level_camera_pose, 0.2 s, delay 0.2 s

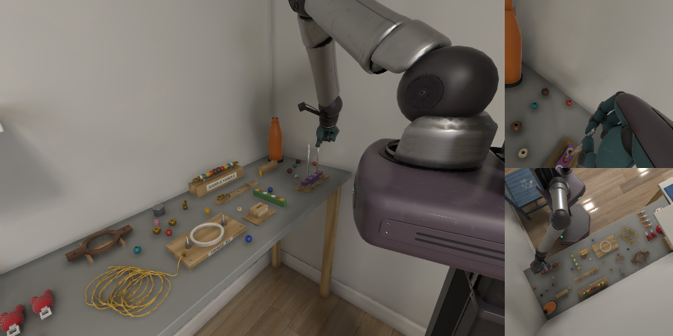R 264 313 944, -16 97 18, 50 -8 86, 0, tips 18 36 106, 19 52 108, 7 45 62, -10 42 56, -22 42 51. Base. Camera 468, -2 39 92, 100 5 0
R566578486484597518550492586000t500500500i500500500m500500500r500500500l500500500 B500500500

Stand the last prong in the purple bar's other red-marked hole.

R565579487487598516550493587000t501506498i500496497l501499500
